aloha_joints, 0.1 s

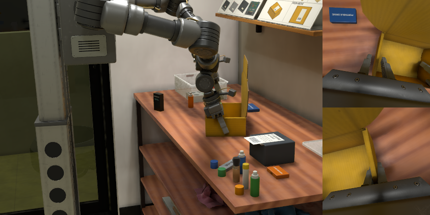R joints 75 -4 -117 76 -62 -31 2, 539 -23 808, 37 -7 -93, -18 -98 0, 9. L joints 89 30 -121 101 -47 -25 -34, 570 208 887, 37 -7 -93, -18 -98 0, 29. Torso joints 816. Base. Camera 144 -1831 1406, 8 96 -26, 100 -9 -3
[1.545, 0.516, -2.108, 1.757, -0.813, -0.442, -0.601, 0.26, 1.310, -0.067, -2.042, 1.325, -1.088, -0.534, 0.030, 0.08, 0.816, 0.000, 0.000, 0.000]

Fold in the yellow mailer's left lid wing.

[1.530, 0.624, -2.071, 1.678, -0.688, -0.250, -0.754, 0.15, 1.302, -0.070, -2.047, 1.310, -1.075, -0.530, 0.017, 0.00, 0.815, 0.000, 0.000, 0.000]
